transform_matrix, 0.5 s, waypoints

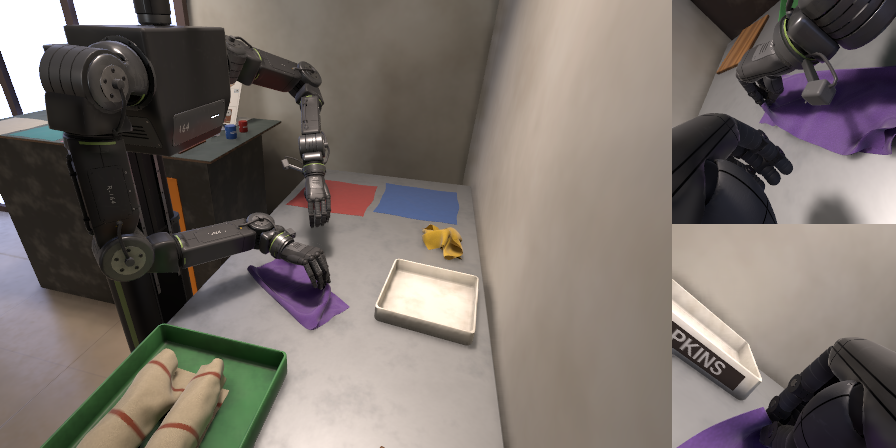R 424 -45 854, 59 -18 -79, 75 -23 62, 0, tips 14 32 104, 19 39 105, 4 32 102, -10 38 103, -23 40 92. L 329 151 903, 2 -3 -100, -43 90 -3, 46, tips 13 -10 104, 17 -68 106, 4 -68 105, -11 -69 102, -23 -71 92. Base. Camera 613 -721 1383, -21 85 -48, 97 26 3
right matrix: 0.294 0.752 0.590 0.424 0.956 -0.231 -0.183 -0.045 -0.002 0.618 -0.786 0.854; gripper: 0.000; thumb: 0.014 0.032 0.104; index: 0.019 0.039 0.105; middle: 0.004 0.032 0.102; ring: -0.010 0.038 0.103; little: -0.023 0.040 0.092
left matrix: -0.905 -0.425 0.015 0.329 -0.426 0.904 -0.029 0.151 -0.001 -0.033 -0.999 0.903; gripper: 0.046; thumb: 0.013 -0.010 0.104; index: 0.017 -0.068 0.106; middle: 0.004 -0.068 0.105; ring: -0.011 -0.069 0.102; little: -0.023 -0.071 0.092
base: 0.000 0.000 0.000

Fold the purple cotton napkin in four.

right matrix: 0.311 0.705 0.638 0.422 0.950 -0.231 -0.208 -0.046 0.000 0.671 -0.741 0.859; thumb: 0.015 0.053 0.094; index: 0.016 0.026 0.098; middle: 0.005 0.032 0.101
left thumb: 0.013 -0.010 0.105; index: 0.017 -0.069 0.105; little: -0.024 -0.071 0.092
